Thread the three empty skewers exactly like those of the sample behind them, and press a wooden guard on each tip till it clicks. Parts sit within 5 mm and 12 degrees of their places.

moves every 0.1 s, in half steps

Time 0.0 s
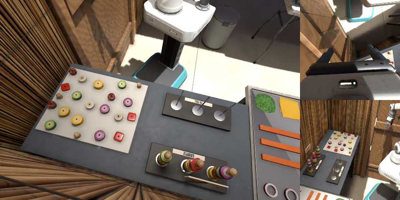C563 R455594451500600499580499440110e538499474

hold
R500500498500498500500
R497498492500494502500
R491498483503484504500
R485496472503472506500
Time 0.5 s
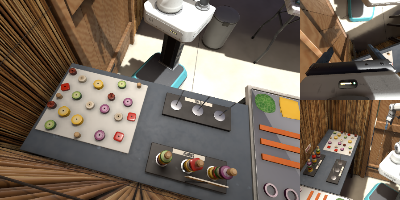C563 R455594450499600500582500443110e537499474

R479496459503460506500
R477494445505448507500
R474494431506438511500
R476492417508428513500
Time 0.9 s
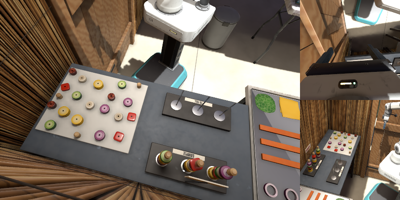C563 R450593439493600502597507476110e533499472

R477490402509420515500
R481488388509412515500
R489488372509406517500
R499486360511402518500
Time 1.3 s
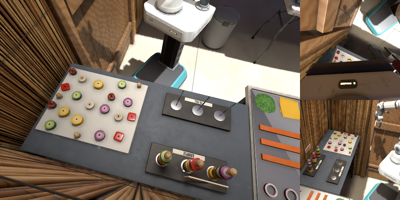C563 R446591417481598501592517536110e527499468

R512486352512400520500
R527486345514398522500
R540486343514398522500
R555484343512400522500
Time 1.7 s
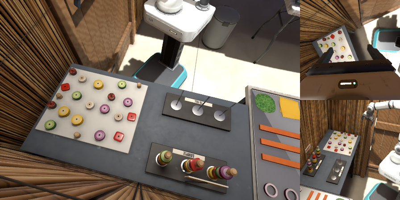C563 R450588391470595494551521584110e523500460

R565484347512404524500
R575484356510408525500
R583486366510414523500
R587488380508422523500
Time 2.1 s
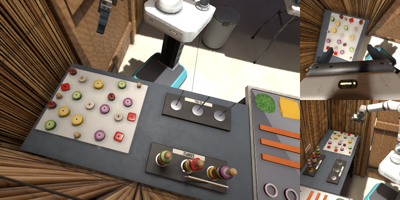C563 R466585357462590478478514596110e523502451

R586488396508432521500
R581490413505440519500
R569492430505450515500
R556494448502462512500
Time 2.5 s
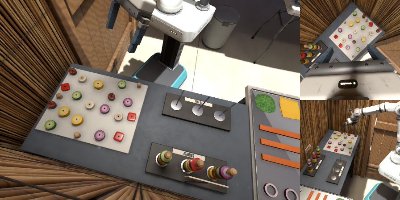C563 R482583339462586466438503578110e526503445

R541494465501474508500
R523496480501486504500
R509498492500494502500
hold
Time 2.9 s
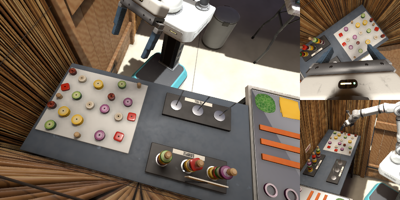C563 R488583334463585462428500570110e527503443

hold
hold
hold
hold
R500506500e500506500
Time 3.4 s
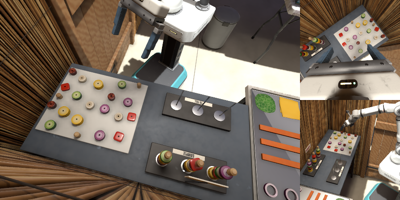C563 R488583334463585462428500570110e527503443

R500516500e500518500
R500530500e500530500
R500540500e500540500
R500548500e500544498
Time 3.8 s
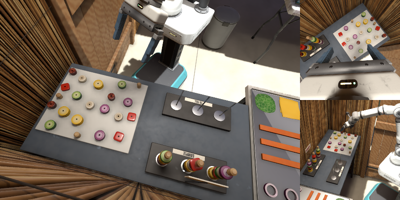C563 R488588334463585462428500570110e527508443

R500554500e500546498
R500552500e500546498
R500548502e500546500
R500544502e500544500
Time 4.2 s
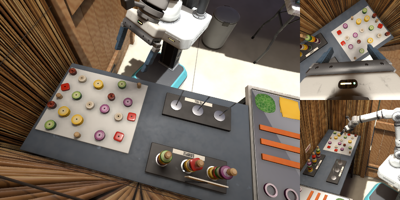C563 R488598334463585462428500570110e527518443

R500544500e500544500
R500544500e500544500
R500542500e500544500
R500542500e500544500
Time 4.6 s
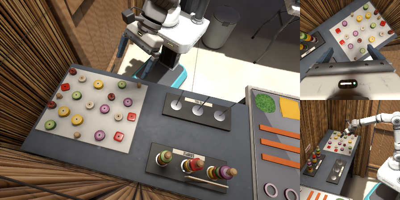C563 R488608334463585462428500570110e527527443

R500544500e500544500
R500542500e500544500
R500542500e500544500
R500544500e500544500
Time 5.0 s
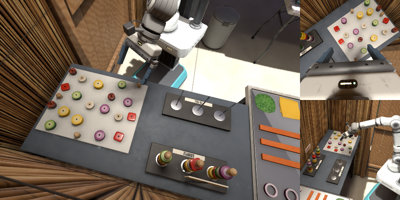C563 R488615334463585462428500570110e527536443

R500544500e500544500
R500542500e500544500
R500540500e500544502
R500544500e500544500
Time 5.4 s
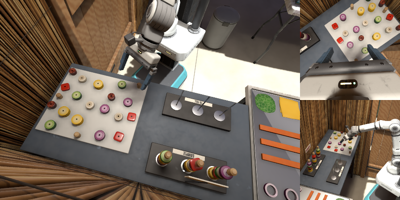C563 R488625334463585462428500570110e527545443

R500542500e500544502
R500534502e501544504
R500520500e501532504
R500508500
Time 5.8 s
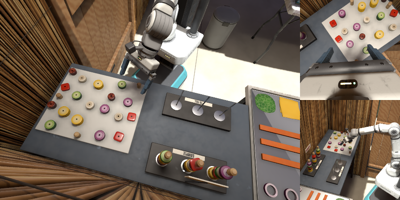C563 R488632334463585462428500570110e527553443

hold
hold
R497514496500500500460
R495528493500500500460
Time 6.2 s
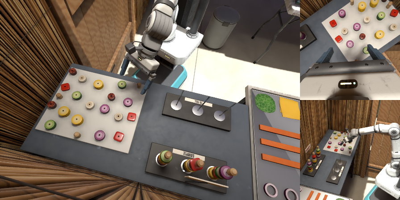C563 R488633334463585462428500570110e527553443

R490550488500500500460
R487566482
R485574480500500500460
R485570480500500500463
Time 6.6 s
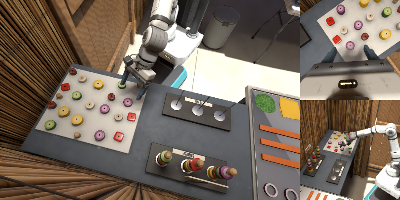C563 R486643331463585462428500570087e525556435

R487552486
R492536491
R495518497
hold
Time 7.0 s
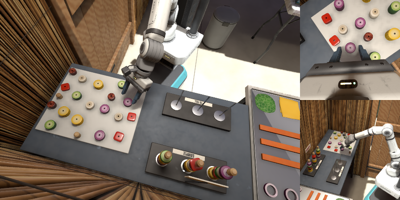C563 R484653328463585462429500570054e523558430

R500500500
hold
hold
R495508495
R490520489500500500497
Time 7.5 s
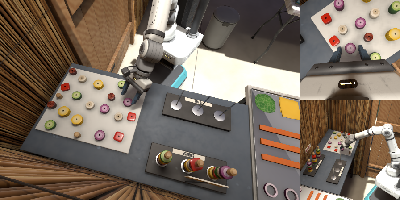C563 R483654328463585462428500570054e523559430

R488534488
R490538491
R495530497500498500497
R500522498
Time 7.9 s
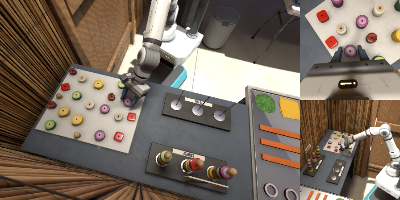C563 R481661326463585462428500569048e521561425

R500510500500500500497
hold
R500500500500500500497
hold
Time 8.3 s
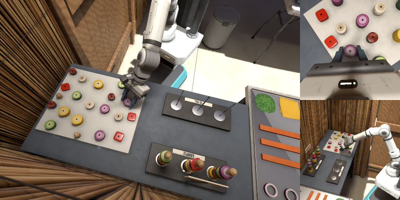C563 R481662326463585462428500569042e521562424

R500500500500500500497
hold
R500500500500500500497
hold
R500490500
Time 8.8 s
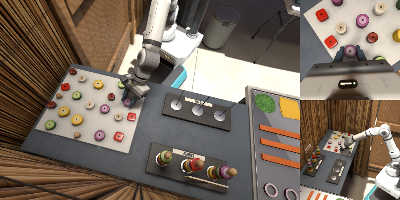C563 R481662326463585462428500569038e521562424

R500474500500500500497
R508450501
R520426501
R542416499500492500500
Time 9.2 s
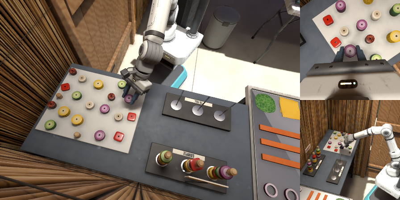C563 R484651326463585462428500569037e523559428

R566424497500480500500
R586434496500472500500
R598438494500470500500
R601438495500472500500
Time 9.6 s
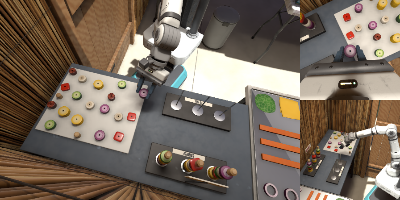C563 R499639325470585457418500557037e528555437

R601438495500472500500
R603440495500472500500
R603440495500470498500
R599450496500470498500
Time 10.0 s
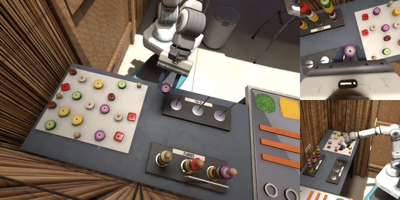C563 R520626324479585451408500539037e533553443

R591470497500474498500
R579488497500480500500
R559502498500486500500
R534506498500492500500
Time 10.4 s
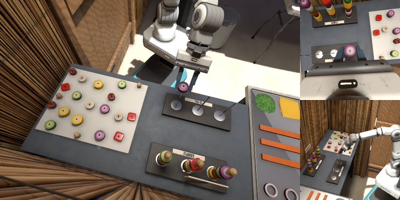C563 R536623324486585449403500525037e535552445

R514506500
hold
hold
hold
R500504498
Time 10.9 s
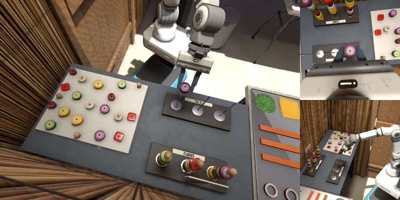C563 R538623324487585448403500524037e536553445

R500510498
R500516498
R500522500
R500534500
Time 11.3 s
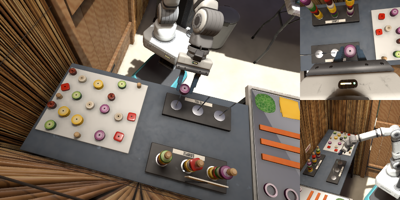C563 R538626324487585448403500524037e536553444

R500548500
R500568500
R500584500
R500594500
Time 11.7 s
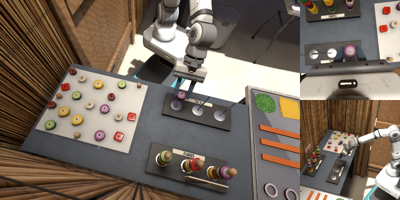C563 R538639324487585448403500524037e536554440

R500592500
R500578502
R502562502
R502542502
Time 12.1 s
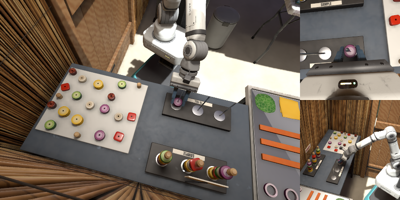C563 R538656324487585449403500524037e537557433

R500526500500498500515
R500512500
hold
hold
